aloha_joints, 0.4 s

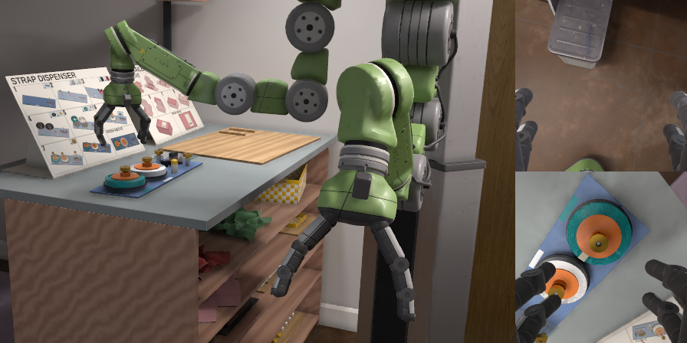R joints 31 0 80 39 108 153 83, 474 -467 137, 0 -15 -99, 100 -3 0, 86, tips 19 -51 147, 18 51 147, -18 50 147, -18 -50 147. L joints 45 -10 62 79 130 134 -129, 425 541 133, 30 30 -91, 82 -57 8, 126, tips 18 74 147, 18 -74 147, -18 -74 147, -18 74 147. Torso joints 684. Base. Camera 792 1107 449, -40 -89 -24, -91 40 3
[0.787, -0.175, 1.083, 1.375, 2.275, 2.344, -2.249, 1.00, 0.018, 0.074, 0.147, 0.018, -0.074, 0.147, -0.018, -0.074, 0.147, -0.018, 0.074, 0.147, 0.537, 0.002, 1.395, 0.685, 1.877, 2.674, 1.445, 0.68, 0.019, -0.051, 0.147, 0.018, 0.051, 0.147, -0.018, 0.050, 0.147, -0.018, -0.050, 0.147, 0.684, 0.000, 0.000, 0.000]

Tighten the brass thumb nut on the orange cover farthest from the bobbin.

[0.787, -0.176, 1.083, 1.375, 2.275, 2.344, -2.250, 1.00, 0.018, 0.074, 0.147, 0.018, -0.074, 0.147, -0.018, -0.074, 0.147, -0.018, 0.074, 0.147, 0.485, -0.084, 1.455, 0.780, 1.873, 2.566, 1.330, 0.71, 0.019, -0.053, 0.146, 0.018, 0.053, 0.147, -0.018, 0.053, 0.147, -0.018, -0.053, 0.147, 0.684, 0.000, 0.000, -0.001]
